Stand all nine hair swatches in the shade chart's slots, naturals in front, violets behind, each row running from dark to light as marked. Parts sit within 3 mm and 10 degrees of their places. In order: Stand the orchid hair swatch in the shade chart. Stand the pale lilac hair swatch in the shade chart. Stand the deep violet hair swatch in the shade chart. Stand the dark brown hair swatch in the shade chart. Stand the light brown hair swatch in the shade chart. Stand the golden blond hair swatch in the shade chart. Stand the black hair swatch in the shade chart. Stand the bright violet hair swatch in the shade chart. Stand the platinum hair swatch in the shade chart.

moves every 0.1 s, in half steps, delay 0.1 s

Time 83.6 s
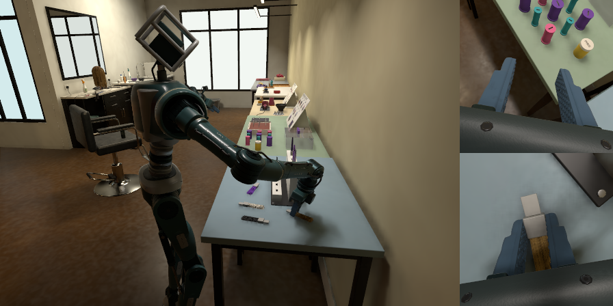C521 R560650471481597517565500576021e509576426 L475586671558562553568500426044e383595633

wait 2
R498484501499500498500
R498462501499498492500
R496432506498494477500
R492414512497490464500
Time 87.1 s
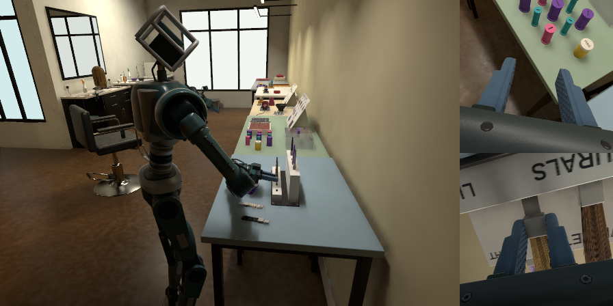C521 R551634517597520485516500599021e504604454 L475586671558562553568500426044e383595633

R500502500
hold
hold
R500508500
R501514502
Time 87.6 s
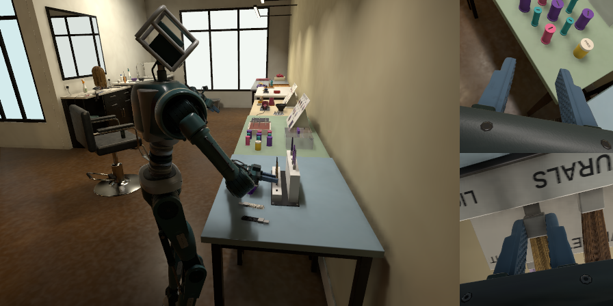C521 R551635518597520485516500599021e504604454 L475586671558562553568500426044e383595633

R501516502
R500514500500498500500
R500510500
R500506500500500500517
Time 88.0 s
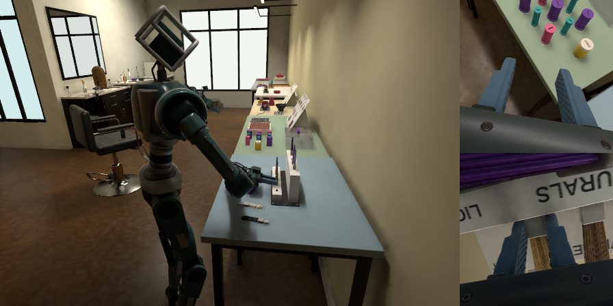C521 R551638518597520485515500599021e503605455 L475586671558562553568500426044e383595633

R500506500
hold
hold
hold
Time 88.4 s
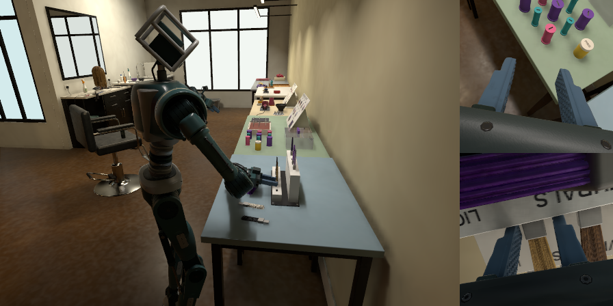C521 R551638518597520486515500599037e503605455 L475586671558562553568500426044e383595633

hold
hold
R485496496503502503500
R469490494510506502500
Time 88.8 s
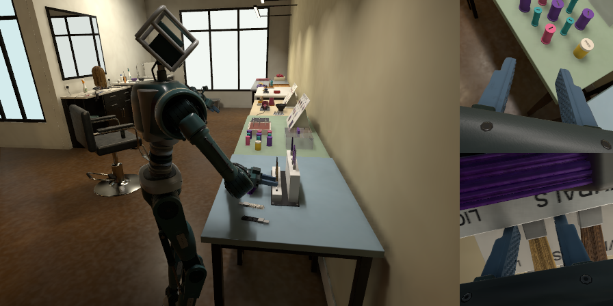C521 R551638518597520486515500599038e503605455 L475586671558562553568500426044e383595633

R456480485528514505500e473516488
R452478471545522508506e444530473
R466484454554530509500e424534462
R483492442558534507500e420528459
